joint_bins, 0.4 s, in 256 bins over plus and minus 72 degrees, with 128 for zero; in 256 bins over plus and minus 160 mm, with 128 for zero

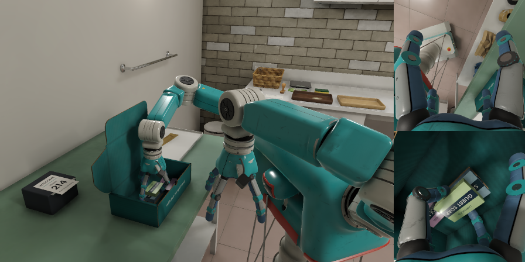R joints 105 57 -92 101 104 -77 97, 489 -186 38, 1 0 -100, 82 -57 1, 42, tips 0 -28 123, 86 0 115, 0 28 123, -86 0 116. L joints 134 68 -89 117 -50 89 104, 351 170 225, 1 0 -100, 87 50 1, 126, tips 0 73 123, 73 0 123, 0 -73 123, -73 0 123. Torso joints 269. Base. Camera 557 637 605, -23 -89 -40, -97 25 2

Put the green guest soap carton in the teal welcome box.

130 129 129 128 130 126 127 100 128 122 129 128 128 128 128 135 129 128 128 128 128 128 128 128 128 128 128 255 128 128 128 128 128 128 128 128 128 128 128 128 128 128 128 128
